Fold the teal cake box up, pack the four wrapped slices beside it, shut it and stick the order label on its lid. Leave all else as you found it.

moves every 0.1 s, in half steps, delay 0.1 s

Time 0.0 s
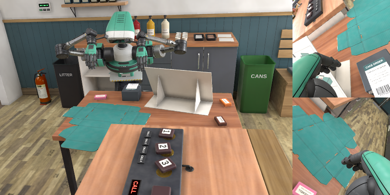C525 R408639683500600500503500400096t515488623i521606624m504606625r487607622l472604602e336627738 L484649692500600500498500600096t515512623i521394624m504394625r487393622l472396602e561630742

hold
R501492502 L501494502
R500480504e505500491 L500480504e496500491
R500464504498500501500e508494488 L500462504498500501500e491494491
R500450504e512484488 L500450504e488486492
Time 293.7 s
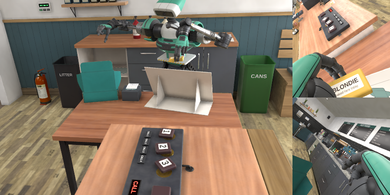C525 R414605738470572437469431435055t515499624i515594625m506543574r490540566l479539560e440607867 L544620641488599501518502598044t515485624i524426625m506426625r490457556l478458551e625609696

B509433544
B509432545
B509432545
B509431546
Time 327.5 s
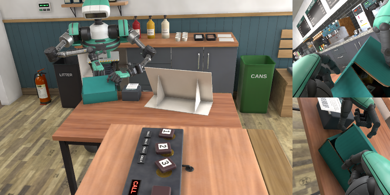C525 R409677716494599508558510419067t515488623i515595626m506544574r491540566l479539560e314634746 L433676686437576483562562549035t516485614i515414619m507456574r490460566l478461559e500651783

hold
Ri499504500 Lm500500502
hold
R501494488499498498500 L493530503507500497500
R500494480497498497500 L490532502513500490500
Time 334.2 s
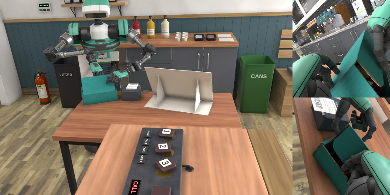C525 R408677710497600507560507420065t515488623i515592626m506544574r491540566l479539560e312634747 L432676685446584490567550555043t515493618i514413619m506457574r490460566l478461559e501646780

R520472486515498500500i502516496e527482481 Lt501494499
R521474488513498499500e523482483 Li503522498e497504499
R517476490508498498500i502516496
R508488490504500498500 Lm500499499
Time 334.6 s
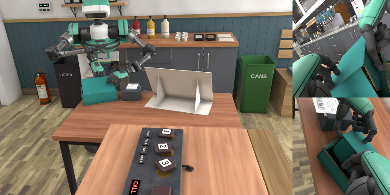C525 R410674710494598520560519422068t515488623i516597625m506544574r491540566l479539560e317632743 L432678686446584491567549555038t515490618i514416619m506458576r490460567l478461559e501645780

Ri500510497 Lt501498500m500499498
Lt501499500
Ri500509497 Lt501499501i504518498m500499499
Ri499508498 Lt501500501
R501496488489500496500i499508498 Li504517498
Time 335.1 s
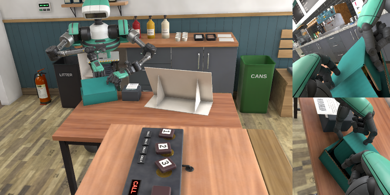C525 R411674710494597521560521423068t515488623i517597625m506544574r491540566l479539560e318631743 L432678686446584490567550555039t515490617i514416619m506457574r490460567l478461559e501645780

R496502486477498493500i499507498 Lt501500501
R491504484469496490500 Lt500501501i503516498
R487504486466496489500i497507498
R490502487473498490500 Lt500502501i502515498
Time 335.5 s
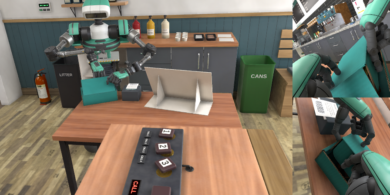C525 R411675708498600508563508423067t515488623i518596626m506544574r491540566l479539560e313633745 L432678685446583491567550556039t516490618i516416619m506456574r490460567l478461559e501645780

hold
R498494492i496507497 Lt500503501i502514498
Li502513498
Ri496507497 Lt500503501
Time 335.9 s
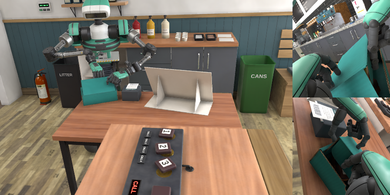C525 R410676707502600497564497424068t515488623i517597626m506544574r491540566l479539560e310634748 L432678686446584491567549556039t515491618i516417619m506456574r490460567l478461559e501645780

Ri496508497 Lt500502501i502512499
hold
Ri495507498 Li502511500
Ri496507498
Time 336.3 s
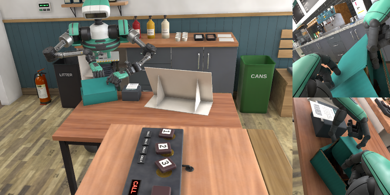C525 R409676708502600497565497424067t515488623i516596626m506544574r491540566l479539560e309634748 L432678686446583490567550555042t515493619i516417619m506456574r490460567l478461559e501646780

Ri496506498 Li501510500
Lt501500500
Li501509500
hold
